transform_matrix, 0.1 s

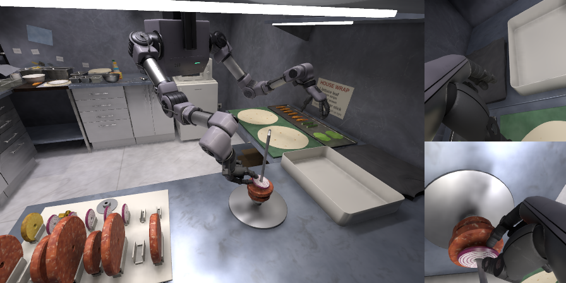R 689 -141 133, 50 77 -39, -55 -7 -83, 7, tips 16 32 124, 22 61 126, 5 46 63, -12 43 56, -28 40 51. L 592 425 207, 0 0 -100, -100 0 0, 96, tips 15 12 123, 26 -105 124, 5 -106 125, -16 -106 122, -40 -102 103. Base. Camera 1020 -592 590, -67 55 -50, 63 78 1
right matrix: 0.667 -0.553 0.500 0.689 -0.633 -0.065 0.772 -0.141 -0.394 -0.831 -0.393 0.133; gripper: 0.007; thumb: 0.016 0.032 0.124; index: 0.022 0.061 0.126; middle: 0.005 0.046 0.063; ring: -0.012 0.043 0.056; little: -0.028 0.040 0.051
left matrix: 0.000 -1.000 0.001 0.592 -1.000 0.000 -0.001 0.425 0.001 -0.001 -1.000 0.207; gripper: 0.096; thumb: 0.015 0.012 0.123; index: 0.026 -0.105 0.124; middle: 0.005 -0.106 0.125; ring: -0.016 -0.106 0.122; little: -0.040 -0.102 0.103
base: 0.000 0.000 0.000

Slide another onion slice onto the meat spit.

right matrix: 0.667 -0.553 0.500 0.675 -0.636 -0.073 0.768 -0.162 -0.389 -0.830 -0.400 0.131; gripper: 0.005; thumb: 0.016 0.034 0.124; little: -0.027 0.040 0.051
left matrix: 0.000 -1.000 0.001 0.592 -1.000 0.000 -0.001 0.424 0.001 -0.001 -1.000 0.207
